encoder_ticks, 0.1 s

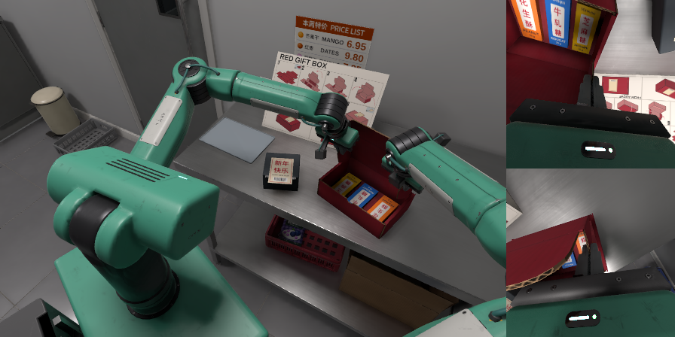R joints 125 20 -124 91 -80 60 71, 697 -88 180, 42 0 -91, -9 -100 -4, 2. L joints 111 30 -105 95 -96 74 73, 689 116 176, 43 1 -90, -10 99 -4, 2. Torso joints 609. Base. Camera 69 -255 828, 41 55 -73, 76 -64 -5
3466,2274,634,3082,1139,2726,2854,2,3316,2385,851,3129,957,2886,2880,2,609,0,0,2048

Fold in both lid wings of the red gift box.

3477,2292,608,3201,942,2676,3044,0,3318,2422,820,3246,811,2830,3011,0,609,0,0,2048
